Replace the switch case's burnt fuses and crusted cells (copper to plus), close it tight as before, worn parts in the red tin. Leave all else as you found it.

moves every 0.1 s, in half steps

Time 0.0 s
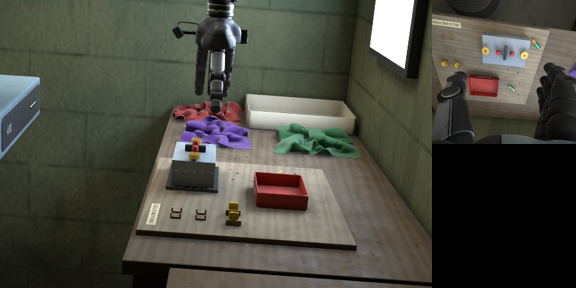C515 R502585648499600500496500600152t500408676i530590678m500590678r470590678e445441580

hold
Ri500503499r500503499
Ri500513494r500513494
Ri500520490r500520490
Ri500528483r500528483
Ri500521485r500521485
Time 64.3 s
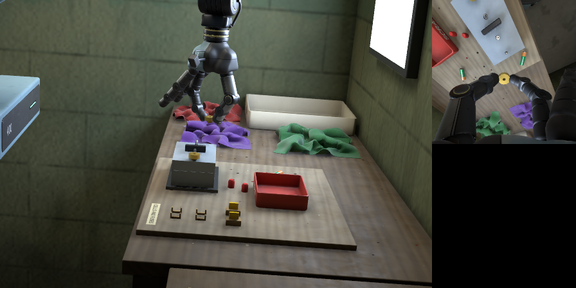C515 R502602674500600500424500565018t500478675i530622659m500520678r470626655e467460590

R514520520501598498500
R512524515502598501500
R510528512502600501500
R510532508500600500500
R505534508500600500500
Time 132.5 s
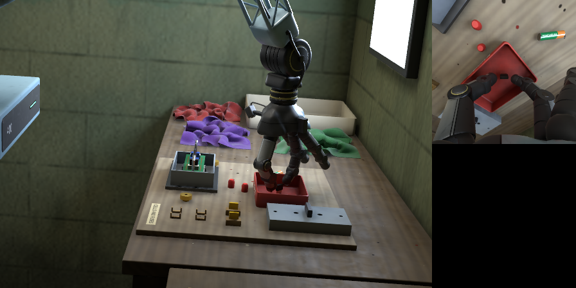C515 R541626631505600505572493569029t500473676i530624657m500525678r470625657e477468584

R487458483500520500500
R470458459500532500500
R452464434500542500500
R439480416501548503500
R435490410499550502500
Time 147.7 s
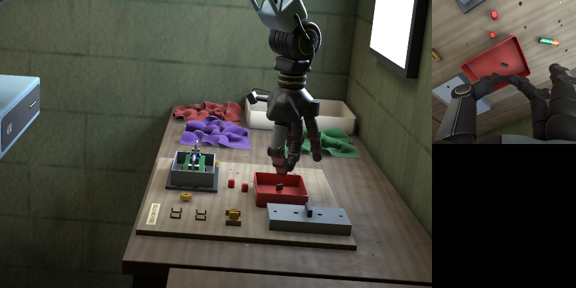C515 R544617628504600506552493585014t500480675i530599675m500517678r470600674e476465576

hold
hold
R500516500
R500532500
R500542500
R500538500
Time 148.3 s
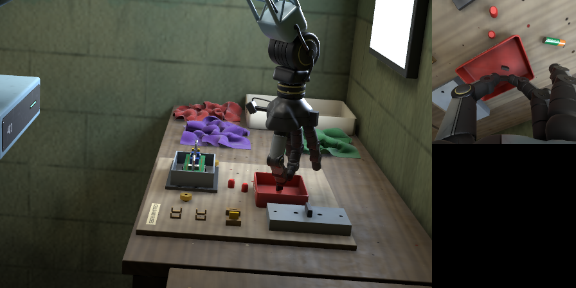C515 R544623628504600506552493585014t500480675i530599675m500517678r470600674e478467578

R498530499
R500522500
R500514500
R500508500
R500504500
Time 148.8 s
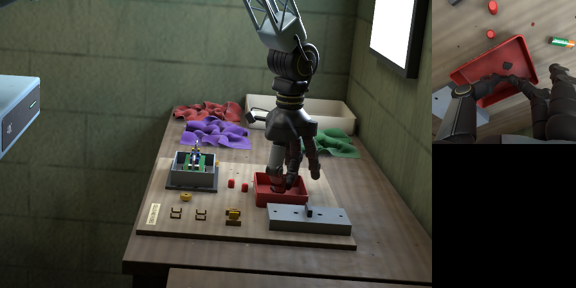C515 R544628628504600506552493585014t500480675i530599675m500517678r470600674e480471579

hold
hold
hold
hold
Rt500505498m500493497
Rt500501500m500499500
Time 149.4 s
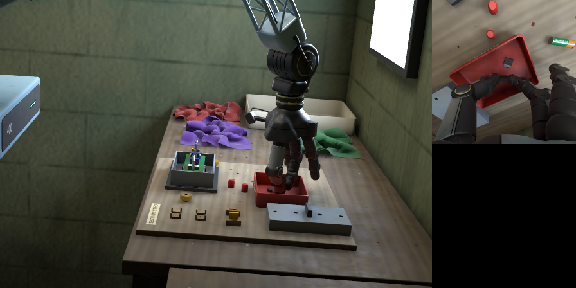C515 R544628628504600506552493585015t500480675i530599675m500518678r470600674e480471579

Rt500499500m500501500
hold
Rt500499500m500500499
Rt500498500m500501500
Rt500495500i500502499m500505500r500502499
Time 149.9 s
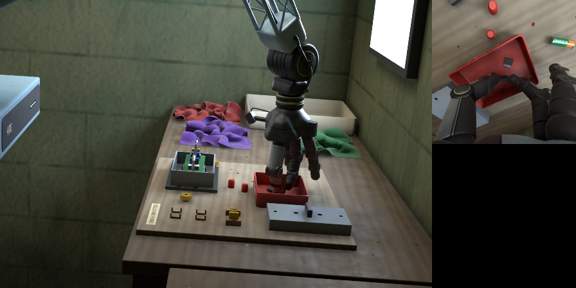C515 R544628628504600506552493585019t500478676i530599675m500520678r470600674e480471579

Rt500494500i500513492m500506500r500513492
Ri500519488m500504500r500515491
Rt500498500i500518488r500514491
R498498499i500511491r500511492
R498494499i500507494r500507494
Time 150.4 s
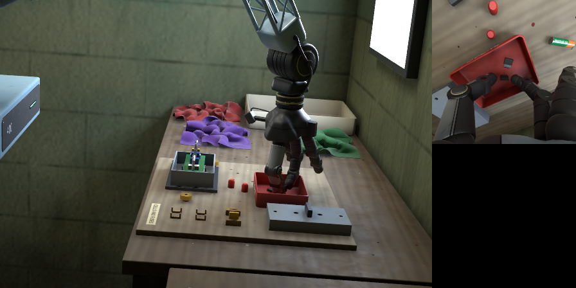C515 R544628628504600506552493585028t500473676i530618663m500525678r470618663e480471579

R500486500r500505495
R500480500i500503497r500505495
R496472492500506500500i500505496
R486462480500518500500
R473458456500534500500i500505496
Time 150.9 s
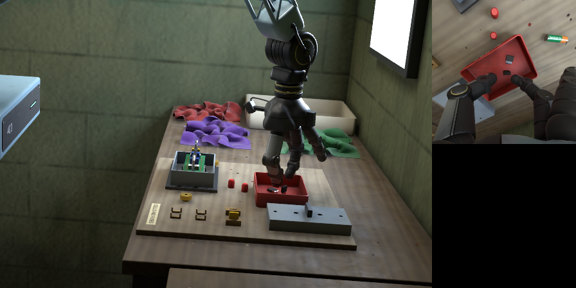C515 R542621625505600505560493580028t500473676i530621660m500525678r470624657e477466578

R457466431499546502500i500505496
R448478413499552502500i500503497r500501500
R444488407499554502500
R442496407499556502500
R442500407499556502500i500503497
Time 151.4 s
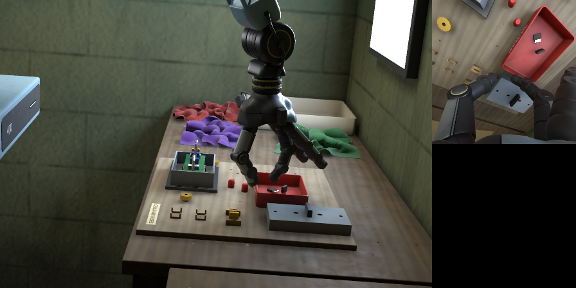C515 R528617603506600503590493543028t500473676i530622659m500525678r470625657e464453574

R442504407499554502500
R442508407499554502500
R449516418499548502500
R462520435499538502500
R474522459499526502500
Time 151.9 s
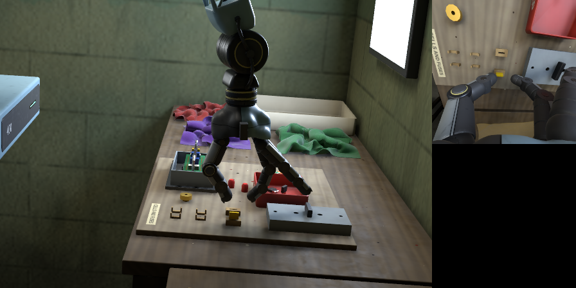C515 R515620582506600501600494503028t500473676i530622659m500525678r470625657e458448570

R489518479499516502500
R496510494499508502500
R500504500
hold
R500500500
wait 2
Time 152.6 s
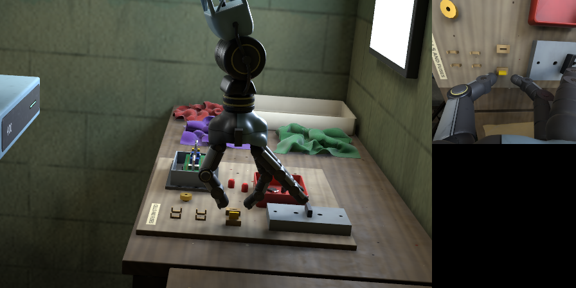C515 R515622581505600500600495497028t500473676i530622659m500525678r470625657e459449571

R498522499500498500500
R497542501500496500500
R497540501
R500520500
R498504499
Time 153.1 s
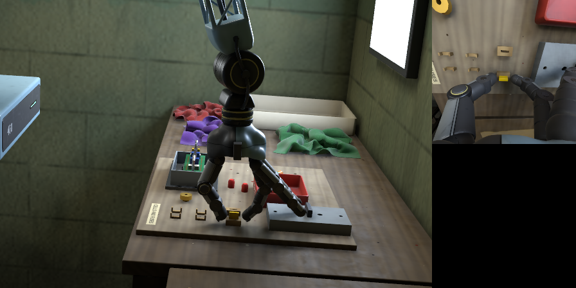C515 R514629581505600500600495499028t500473676i530622659m500525678r470625657e464453572

hold
hold
R500500500
Rt500502500i500503497m500499500
Rt500505500m500495500
Rt500509500m500492500
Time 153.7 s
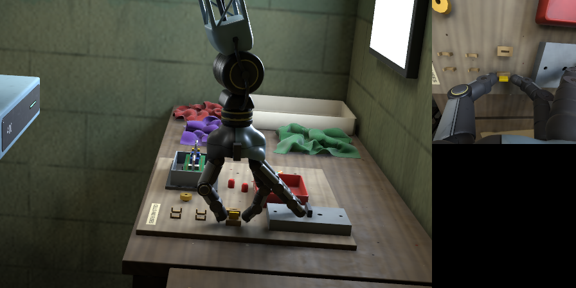C515 R514629581505600500600495499026t500474676i530622660m500523678r470625657e465453572

Rt500501500i500503497m500490500
Rt500502499i500503498m500498499r500499501
Rt500504498i500500499m500497498r500497503
Ri500498501r500495504
R500498500t500507498i500494505m500494498r500495504
